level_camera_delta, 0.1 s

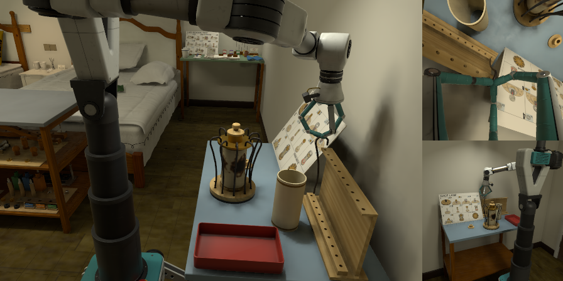R 350 391 843, 7 100 5, 6 -5 100, 0, tips 0 -6 163, 4 6 165, -5 5 165. Base. Camera 601, 1 42 91, 100 -2 0

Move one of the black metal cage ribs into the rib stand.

R497502500502499501521t500518488i479485482m522485482 B500500500
